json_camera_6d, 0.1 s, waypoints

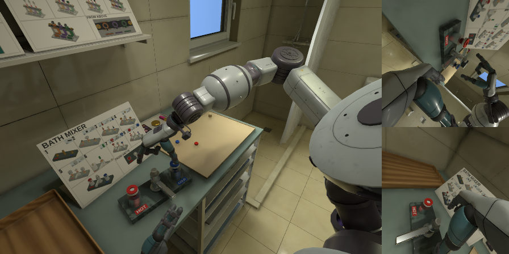R -129 130 754, -1 82 58, -100 -2 0, 85, tips 21 -14 152, 22 129 153, 8 54 93. L -52 254 575, 50 -82 27, 3 -29 -96, 119, tips 21 14 152, 30 -130 154, 6 -130 154. Base. Camera 1504, -1 -83 -56
{"right": {"position": [-0.129, 0.130, 0.754], "rotation": [-0.011, 0.579, -0.815, -1.000, -0.016, 0.002], "gripper": 0.085, "thumb": [0.021, -0.014, 0.152], "index": [0.022, 0.129, 0.153], "middle": [0.008, 0.054, 0.093]}, "left": {"position": [-0.052, 0.254, 0.575], "rotation": [-0.863, -0.489, 0.127, 0.026, -0.294, -0.955], "gripper": 0.119, "thumb": [0.021, 0.014, 0.152], "index": [0.030, -0.130, 0.154], "middle": [0.006, -0.130, 0.154]}, "base": [0.000, 0.000, 0.000]}

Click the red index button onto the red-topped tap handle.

{"right": {"position": [-0.127, 0.129, 0.757], "rotation": [-0.010, 0.569, -0.823, -1.000, -0.007, 0.007], "gripper": 0.085, "thumb": [0.021, -0.010, 0.153], "index": [0.022, 0.125, 0.154], "middle": [0.008, 0.054, 0.093]}, "left": {"position": [-0.052, 0.255, 0.575], "rotation": [-0.867, -0.485, 0.113, 0.034, -0.284, -0.958], "gripper": 0.119, "thumb": [0.021, 0.014, 0.152], "index": [0.030, -0.130, 0.154], "middle": [0.006, -0.130, 0.154]}, "base": [0.000, 0.000, -0.001]}
